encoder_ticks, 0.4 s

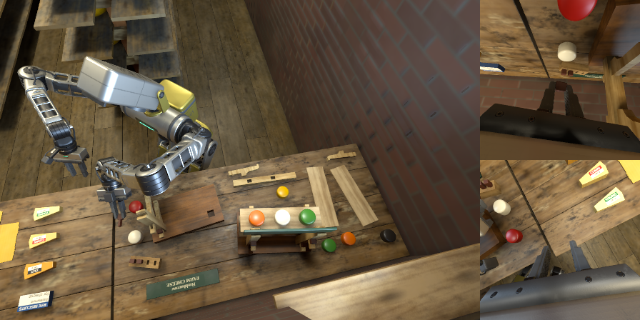R joints 123 52 -105 126 -86 69 47, 412 -138 194, 39 20 -90, 46 -89 1, 38. L joints 123 9 -120 113 78 -93 -51, 454 105 154, 58 48 -65, -56 82 11, 19. Torso joints 347. Base. Camera 401 596 1119, -39 -20 -90, -52 85 4
3448,2642,852,3485,1066,2838,2584,38,3445,2155,686,3333,2934,991,1465,19,347,0,0,2048

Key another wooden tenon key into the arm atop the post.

3448,2641,852,3484,1066,2838,2584,38,3412,2217,701,3087,3116,924,1275,0,347,0,0,2048
